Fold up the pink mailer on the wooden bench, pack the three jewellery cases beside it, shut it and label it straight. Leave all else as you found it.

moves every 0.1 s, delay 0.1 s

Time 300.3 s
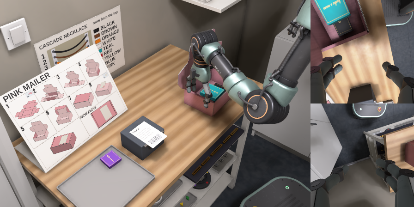C540 R655678574478597505419485443057t500463646i512537647m488537647e713658517 L539698490499600500544500410086t500552645i512449647m488449647e575651421

B504540526
B505551534
B506557539
B506561541
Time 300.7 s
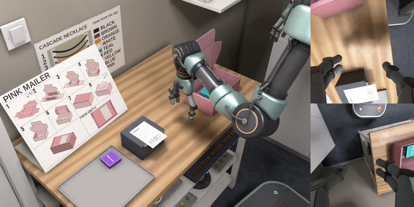C540 R628677564477597504425485436057t500463646i512537647m488537647e694658512 L520698470500600500551500414086t500552645i512449647m488449647e564651407

B506561541
B506556538
B505546532
B504538526
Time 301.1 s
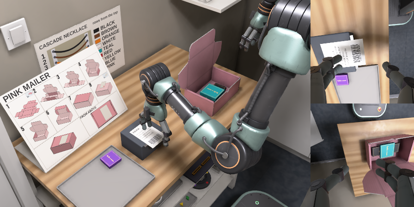C540 R589677544478597501433485427057t500463646i512537647m488537647e659658501 L494699437500600500562500422086t500552645i512449647m488449647e546651377

B502524516
B501511508
hold
hold
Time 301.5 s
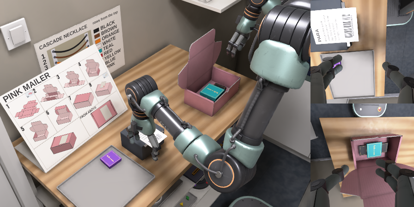C540 R581677538478597500436486425057t500463646i512537647m488537647e652658498 L489699428500600501565500424086t500552645i512449647m488449647e543651370

hold
hold
hold
hold
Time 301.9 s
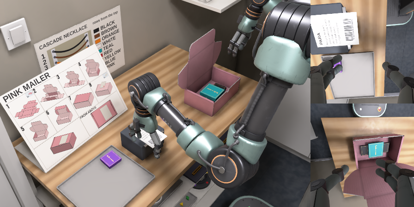C540 R582677539477597500436485425057t500463646i512537647m488537647e652658498 L490698430500600500565500424086t500552645i512449647m488449647e543651371

hold
hold
Rt500503500i500497500m500497500 L495502503t500494500i500503500m500502500
Rt500512500i500488500m500488500 L485507504t500492500i500510500m500510500
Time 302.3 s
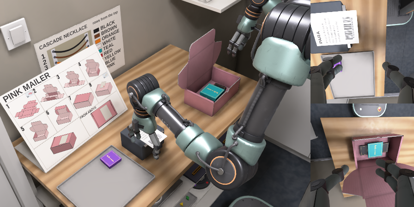C540 R582677539477597500436485425057t500463646i512537647m488537647e652658498 L490698429500600500565500424086t500552645i512449647m488449647e543651370

Rt500512500m500488500 L476513506t500493500
Rt500508500i500492500m500492500 L470517509t500498500i500504500m500504500
Rt500508498i500494499m500493499 L467517510i500503500m500503500
Rt500503500i500497500m500496500 L467517510
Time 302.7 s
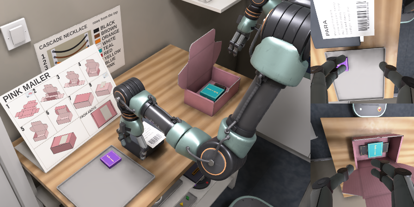C540 R582677539477597500436485425035t500474646i512526647m488526647e652658498 L478705433500600500565500424071t500545646i512457647m488457647e538652378

Rt500508498i500494499m500494499 L468517510t500498500
Rt500515495i500488496m500488496 L469516508t500496500
Rt500499500i500499500m500501500 L476512506t500496500i500503500m500503500
Rt500494502m500503501 L485507504t500498500i500500499m500501500
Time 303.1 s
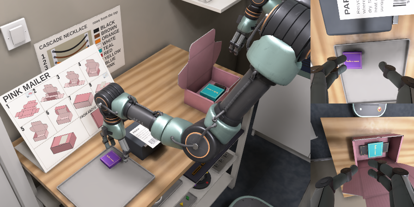C540 R582677539477597500436485425015t500485642i512518645m488517645e652658498 L464713437500600500565500424068t500543646i512459647m488459647e530650390

L493503502
Li500499500
hold
hold
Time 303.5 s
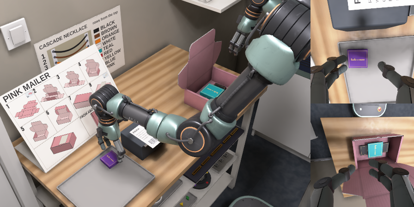C540 R582677539477597500436485425028t500477645i512522646m488522647e652658498 L461714438500600500565500424066t500542646i512459646m488460647e527648394

hold
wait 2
R500499499
hold
hold
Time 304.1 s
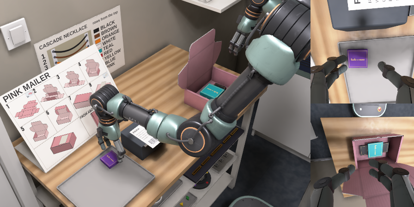C540 R582677539477597500436485425029t500476645i512522646m488522647e652658497 L461714438500600500565500424066t500542646i512459647m488460647e527649393

hold
Rt500502500i500499500m500498500 L499499503500497500500t500499500
Rt500506498i500497499m500496499 L498499506500495500500
Rt500502500i500499500m500499500 L498499506499495500500
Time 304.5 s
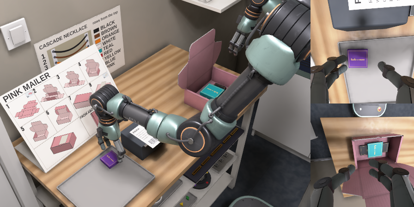C540 R582677539477597500436485425028t500477645i512522646m488522647e651658497 L461714438500600500566500425066t500542646i512459647m488460647e527648394

L498499505499496500500
Rt500498501
L500498501
L501498500501500500500
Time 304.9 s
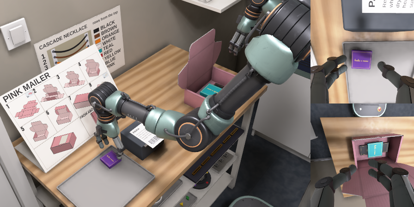C540 R582677539477597500436485425025t500479645i512521646m488520646e651658497 L459714440500600499570499429065t500542646i512459647m488460647e526648397

hold
L501499499500500500500
L500500499
L498505497
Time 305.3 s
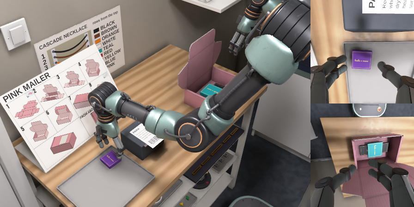C540 R582677539477597500436485425025t500478645i512521646m488520646e651658497 L459714440500600500570500429065t500542646i512459647m488460647e526648397

L496510495
L498514496
L500515498
L501512499
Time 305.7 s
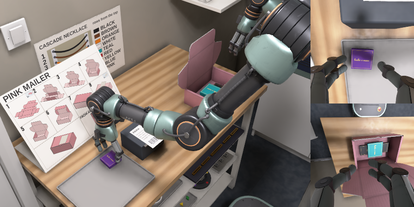C540 R582677539477597500436485425025t500478645i512521646m488520646e651658497 L458720439500600500570499429065t500542646i512459647m488460647e525647398

L501506500
L502502499
L503501498
L503500497
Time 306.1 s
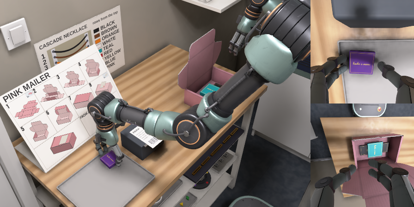C540 R582677539477597500436485425025t500478645i512521646m488520646e651658497 L458722439500600500570500429065t500542646i512459647m488460647e525647399

L504499496
L504498496
L504499496
L503499497
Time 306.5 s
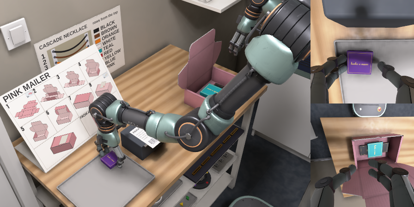C540 R582677539477597500436485425025t500478645i512521646m488520646e651658497 L459723438500600500570500429065t500542646i512459647m488460647e526648397

hold
L500500501i500501500
L499502502
L499503502
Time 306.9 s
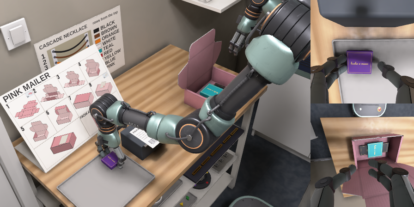C540 R582677539477597500436485425025t500478645i512521646m488520646e651658497 L460723437500600500570500429065t500542646i512459647m488460647e526648397

L499503501
L500502501
L501501500
hold
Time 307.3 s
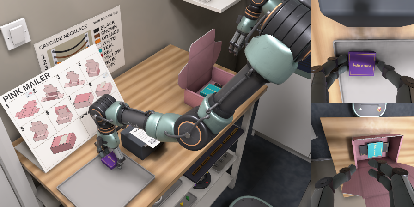C540 R582677539477597500436485425025t500478645i512521646m488520646e651658497 L459725438500600500570500429065t500542646i512460647m488460647e526648398

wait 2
Lt500496500i500504500m500504500
Lt500495500i500505500m500505500
Lt500495500i500505500
Lt500495500i500505500m500505500
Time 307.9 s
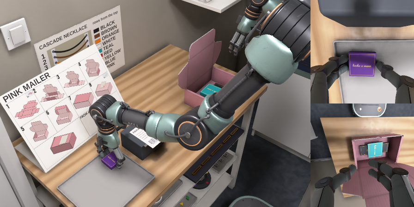C540 R582677539477597500436485425025t500478645i512521646m488520646e651658497 L459725438500600500570500429059t500538646i512463647m488461647e526648398

Lt500495500i500505500m500505500
Lt500495500i500505500m500505500
Lt500500499i500500499m500505500
Lt500501500m500505500
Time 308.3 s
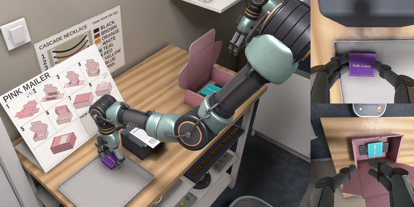C540 R582677539477597500436485425025t500478645i512521646m488520646e651658497 L459725438500600500570500429052t500535646i512465647m488465647e526648398

Lt500497499i500502499m500502499
Lt500489499i500507500m500506499
Lt500483497i500511499m500510498
Lt500483496i500513498m500512498
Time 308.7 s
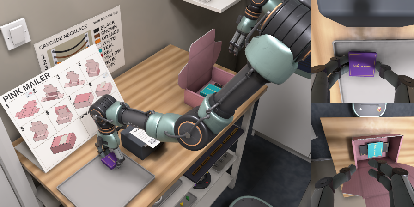C540 R582677539477597500436485425025t500478645i512521646m488520646e651658497 L459725438500600500570500429051t500534645i512466646m488466647e526648398

Lt500484496i500514498m500513498
hold
Li500515497
Li500514497
L501496499
L501486499
L501474500500501500500
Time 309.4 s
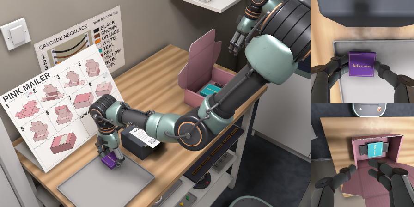C540 R582677539477597500436485425025t500478645i512521646m488520646e651658497 L459724438500600500570499429049t500532645i512466646m488466647e526648398

L505460503500507500500
L512451507500513500500
L525453513500518500500
L535463519500521499500
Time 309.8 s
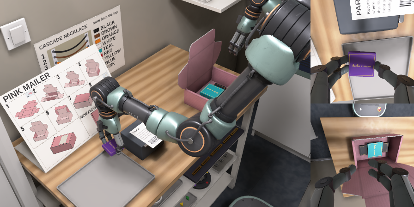C540 R582677539477597500436485425025t500478645i512521646m488520646e651658497 L463706440500600500560500420049t500532645i512466646m488466647e527648394

L538479521500524499500
L537493521500526499500
L537499520500527500500
L537500520500528500500
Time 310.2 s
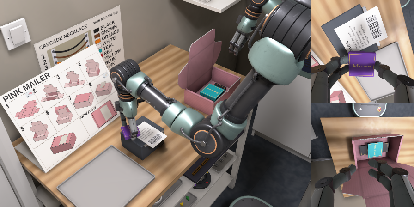C540 R582677539477597500436485425025t500478645i512521646m488520646e651658497 L478699449500600500527500404049t500532645i512466646m488466647e536653396

L538500521500528499500
L537500521500527500500
L538500520500527500500
L537500520500526500500
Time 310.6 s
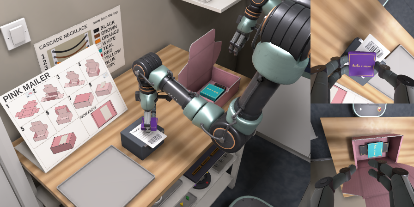C540 R582677539477597500436485425025t500478645i512521646m488520646e651658497 L495699458500600500486500401049t500532645i512466646m488466647e550657405

L530501516500520500500
L519500510500513500500
L509500504499507499500
hold
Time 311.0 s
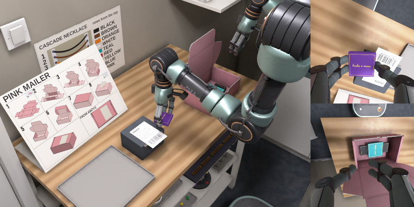C540 R582677539477597500436485425025t500478645i512521646m488520646e651658497 L506699464500600500460500408049t500532645i512466646m488466647e564657413

L500500499500500500500
hold
B500499500
B499493495
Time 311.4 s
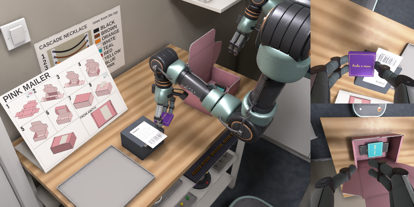C540 R582677539477597500436485425025t500478645i512521646m488520646e651658497 L506700464500600499459499409049t500532645i512466646m488466647e564657414

B497481487
B495467478
B494455470
B492447463
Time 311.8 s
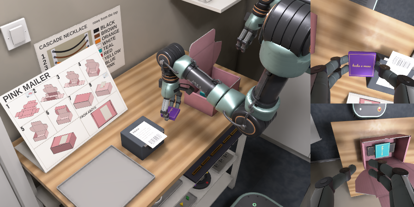C540 R594677546478597502432486428025t500478645i512521646m488520646e660658501 L514700475501600500455500411049t500532645i512466646m488466647e570657421

B491441460
B490439459
B490443461
B491448463
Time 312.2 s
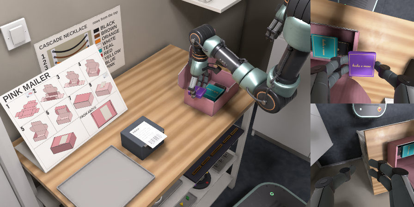C540 R635678568477597504423485438025t500478645i512521646m488520646e696658513 L547700508500600499443499418049t500532645i512466646m488466647e595657447

L499499497501500500500 B493457469
B495468477
B498481487
hold
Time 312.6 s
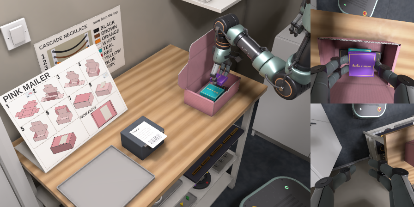C540 R657678575477597506419484444025t500478645i512521646m488520646e711658517 L565699522500600499438499422049t500532645i512466646m488466647e606657457

hold
hold
hold
hold
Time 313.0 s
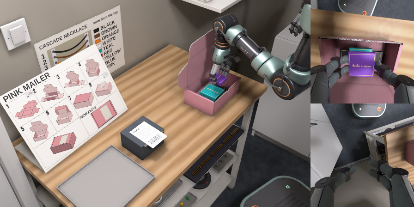C540 R656677575478597506419485444025t500478645i512521646m488520646e713658517 L563700522500600500437500422049t500532645i512466646m488466647e608657458

hold
hold
hold
hold
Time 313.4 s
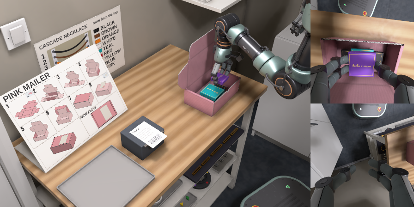C540 R657677576478597506419485444025t500478645i512521646m488520646e713658517 L564699523500600500437500422049t500532645i512466646m488466647e608657458

L494501503
L490503507
L489512508
L491521507501501500500
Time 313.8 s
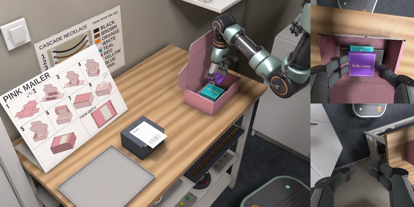C540 R657677575478597506419485444025t500478645i512521646m488520646e713658517 L561701525500600500437500422049t500532645i512466646m488466647e605657460

L495528504
L498529500
L501523499
L501516499
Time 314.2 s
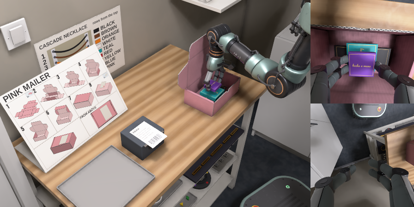C540 R657677575478597506419485444025t500478645i512521646m488520646e713658517 L559714527500600500437500423049t500532645i512466646m488466647e602657459

L501509499
L500505499
hold
hold
